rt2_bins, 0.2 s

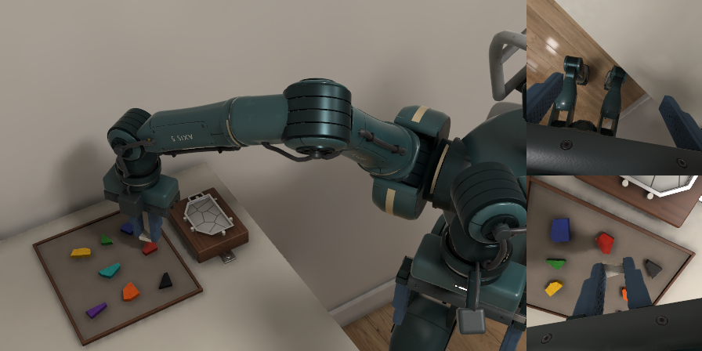R 285 -575 70, 0 -1 -100, -8 100 -1, 22. L 412 -59 275, 0 0 -100, 0 -100 0, 110. Base. Camera 956 -29 984, -66 -32 -68, -45 89 0

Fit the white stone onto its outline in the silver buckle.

0 91 145 128 128 129 113 214 128 128 128 128 128 128 0 128 128 128
